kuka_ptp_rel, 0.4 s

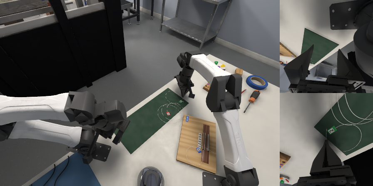R joints 26 58 43 77 90 2, 473 -98 15, 3 2 -100, -41 91 1, 0. L joints 69 -47 142 69 104 49, 110 194 79, 32 -16 -93, 30 95 -6, 75. Camera -85 20 642, 63 16 -76, 25 -97 0

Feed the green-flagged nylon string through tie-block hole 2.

R: PTP_REL {A1 -0.15, A2 0.67, A3 -2.56, A4 1.41, A5 -0.04, A6 -0.28}
